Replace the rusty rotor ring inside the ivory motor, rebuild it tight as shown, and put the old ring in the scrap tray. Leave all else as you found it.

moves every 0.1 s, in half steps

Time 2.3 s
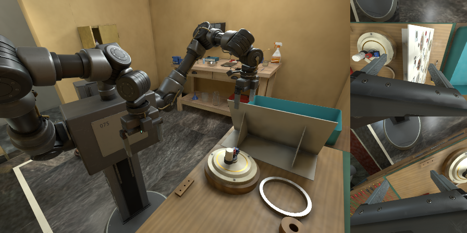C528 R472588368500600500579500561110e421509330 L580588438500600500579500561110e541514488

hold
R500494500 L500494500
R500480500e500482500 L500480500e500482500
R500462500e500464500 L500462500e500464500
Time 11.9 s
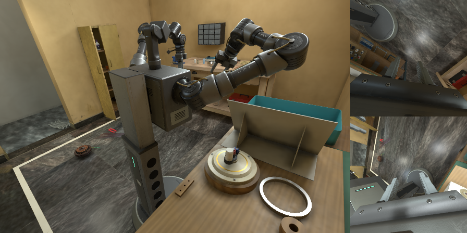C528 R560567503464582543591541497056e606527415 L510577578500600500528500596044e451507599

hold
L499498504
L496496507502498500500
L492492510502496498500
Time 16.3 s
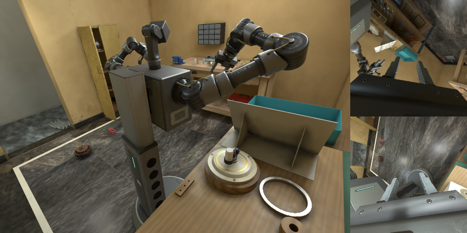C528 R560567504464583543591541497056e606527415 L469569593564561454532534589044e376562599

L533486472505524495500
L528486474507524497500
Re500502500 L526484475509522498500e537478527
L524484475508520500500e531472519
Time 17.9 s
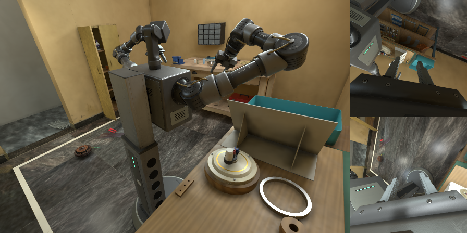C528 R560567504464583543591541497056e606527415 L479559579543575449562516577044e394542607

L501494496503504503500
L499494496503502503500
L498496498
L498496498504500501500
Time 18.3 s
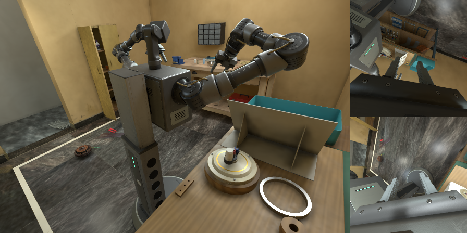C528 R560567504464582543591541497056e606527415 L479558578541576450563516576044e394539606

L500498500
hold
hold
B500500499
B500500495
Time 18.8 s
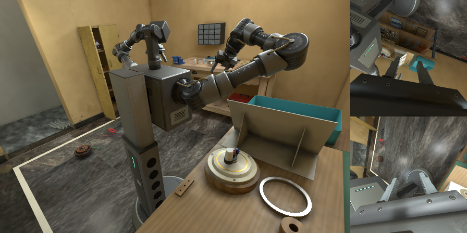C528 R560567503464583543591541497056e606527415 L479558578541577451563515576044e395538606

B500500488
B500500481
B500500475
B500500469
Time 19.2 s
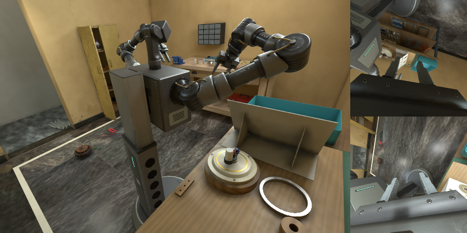C528 R562567498466583545591541492056e603527408 L486558577538577449567515572044e402538610

R500500498 L502500498 B500500462
B500500457
B500500451
B500500446
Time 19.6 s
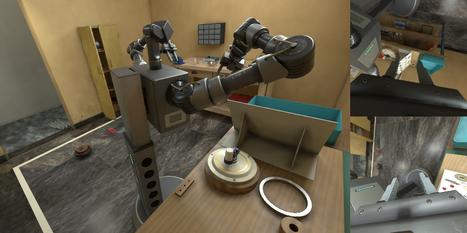C528 R566567484473583549589541480056e595527391 L501558573531577444577515563044e420538617

R500500498 B500500440
B500500437
L500498498500502500500 B500500432
B500500429
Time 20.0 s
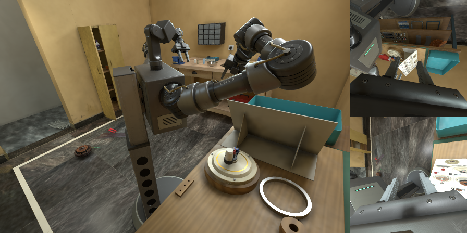C528 R567567464483583554583541463056e579527368 L521558564519577439587515546044e450538622

B500500424
R500500498 B500500421
L500500498 B500500420
B500500417
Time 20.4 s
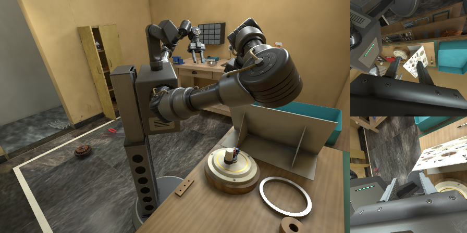C528 R564567440496582556572542444056e553527345 L543558548504577436596515524044e487538622

B500500415
B500500413
B500500415
B500500414
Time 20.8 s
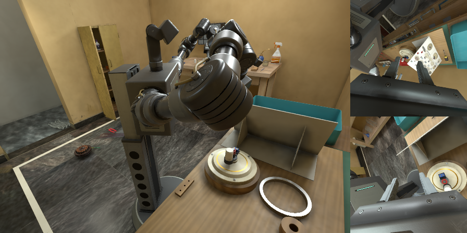C528 R555567416510582556555542428056e520527326 L562558526488577437599515499044e526538611

B500500414
B500500415
B500500417
B500500418
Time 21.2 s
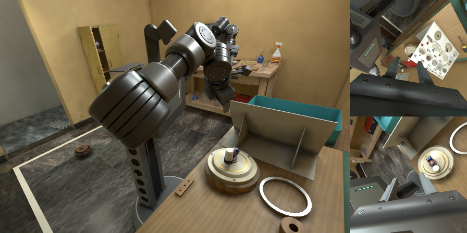C528 R539567395524582551536542416056e483527317 L574558500472577442595515474044e560538591

B500500420
B500500424
B500500427
B500500431
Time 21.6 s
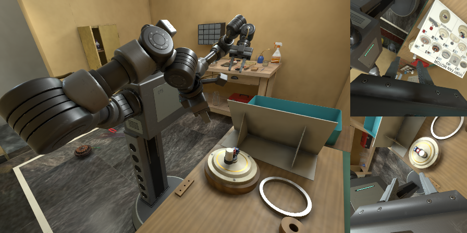C528 R522567380535582545516542410056e449527317 L579558475460577450587515453044e586538566

B500500435
L500500502 B500500440
B500500445
B500500451
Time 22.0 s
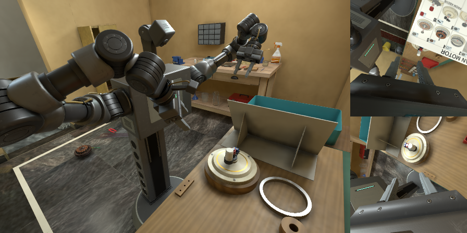C528 R506567372542582538500542409056e422527322 L578558455452577458578515439044e603538543

B500500456
B500500463
B500500468
R502500502 B500500474
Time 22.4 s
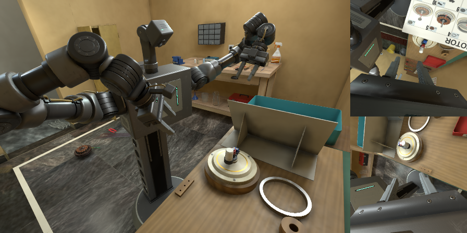C528 R496567368546582533490542410056e405527329 L577558443448577463571515431044e611538526

L502500502 B500500481
B500500488
R502498500 L502500502500498500500 B500500494
hold
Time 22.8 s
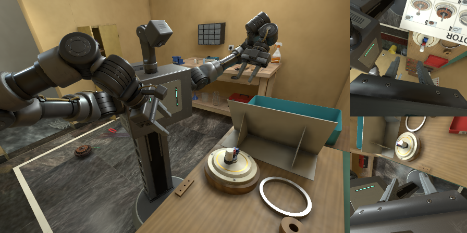C528 R493567367547582531487542410056e400527331 L576558440447577465569515429044e613538520

hold
hold
R495498493508512502500 L486510470506500491500
R491496486518522504500 L471522438514498483500
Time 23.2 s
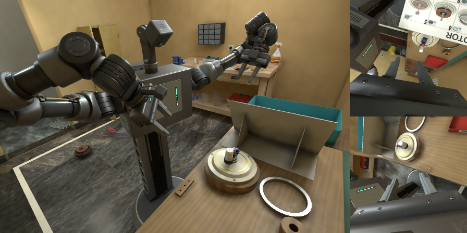C528 R493566367548582532483544412056e400528331 L575559437449579466570514430044e613537519

R488496479524530503500 L457530408520498474500
R487498475526530504500 L451534397521498470500
R487498477525532506500 L452542395521498468500e476408357
R490496481525530506500 L457552400521498470500e464418351
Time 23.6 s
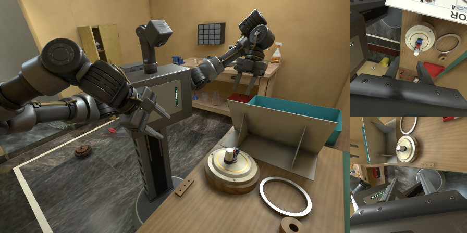C528 R490566362552578535464557426056e394532331 L566566417467592479573510432044e611520495

R491496484525530506500 L463564410521498470500
R489496483525528506500 L466576415521496468500
R488496481527528508500 L470588422521496468500
R488496479527528508500 L474594431519498469500
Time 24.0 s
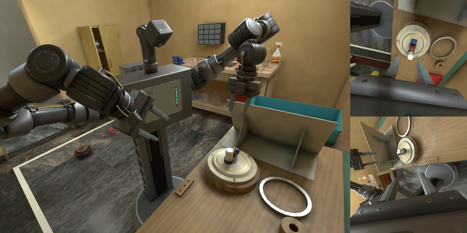C528 R488565359556574538449567446056e389537331 L559582401488599493576505435044e601510465

R492496482523526505500 L479586446516498473500
R494496488520520504500 L486568460513498478500e446494404
R497496495512512503500 L495538478507498487500e460490448
hold
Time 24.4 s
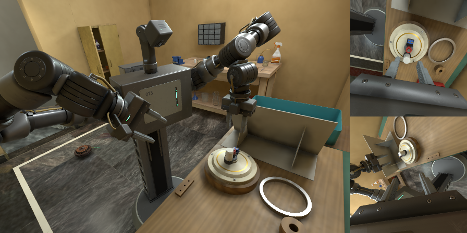C528 R487564356559570540441571461056e386540331 L556593394500600500577500436044e591509445

hold
L502500502
hold
L498518500
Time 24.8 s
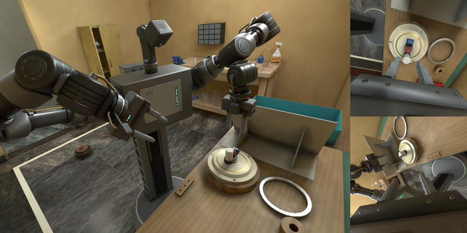C528 R487564356559571539441571461056e386540331 L557593394500600500577500436044e591509445

L498546500
L500578502
L502598502500498500500
L502596502e518556465
